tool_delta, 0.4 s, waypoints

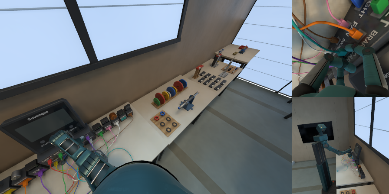R -487 751 257, -31 86 41, -56 -52 64, 35, tips 0 30 106, 21 12 150, -21 12 150. Base. Head -8 45. Camera 848, 0 71 70, 100 0 0

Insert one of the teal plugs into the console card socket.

R501479464497495513506t500500500i504503498m498502499 B500500500
